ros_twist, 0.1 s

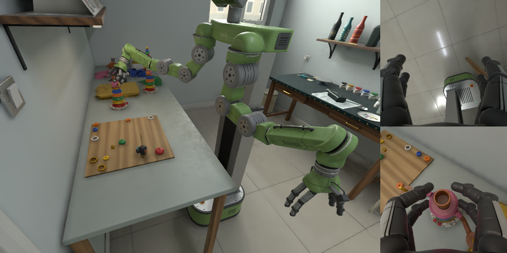R 616 -488 201, 54 46 -70, 62 -78 -3, 29, tips 18 -24 145, 18 21 144, -18 32 147, -18 -33 147. L 29 658 124, -2 19 -98, 93 -36 -9, 126, tips 18 74 147, 18 -74 147, -18 -74 147, -18 74 147. Base. Camera 556 833 664, -31 -77 -56, -94 35 4

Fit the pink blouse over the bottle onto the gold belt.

right_twist: {linear: {x: -0.004, y: -0.006, z: -0.032}, angular: {x: 0.00, y: 0.00, z: 0.00}}
right_gripper: {position: 0.048}
right_thumb: {thumb_x: 0.000, thumb_y: -0.080, thumb_z: 0.000}
right_index: {index_x: 0.000, index_y: 0.090, index_z: 0.010}
right_middle: {middle_x: 0.000, middle_y: 0.100, middle_z: 0.010}
right_ring: {ring_x: 0.000, ring_y: -0.100, ring_z: 0.010}
left_twist: {linear: {x: 0.000, y: 0.000, z: 0.000}, angular: {x: 0.00, y: 0.00, z: 0.00}}
left_gripper: {position: 0.126}
left_thumb: {thumb_x: 0.000, thumb_y: 0.000, thumb_z: 0.000}
left_index: {index_x: 0.000, index_y: 0.000, index_z: 0.000}
left_middle: {middle_x: 0.000, middle_y: 0.000, middle_z: 0.000}
left_ring: {ring_x: 0.000, ring_y: 0.000, ring_z: 0.000}
cmd_vel: {linear: {x: 0.000, y: 0.000}, angular: {z: 0.00}}
